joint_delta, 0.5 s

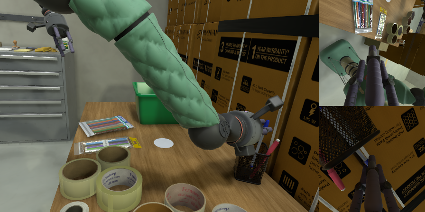R joints 58 41 29 53 123 44 27, 587 -765 144, 92 -33 -20, 34 94 1, 18. L joints -10 25 20 86 25 57 3, 512 -34 277, -15 -63 -76, 17 -77 61, 34. Torso joints 203. Camera -6 -790 361, 81 49 -32, 53 -84 7

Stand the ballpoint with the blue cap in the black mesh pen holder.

R503526499483504505491483
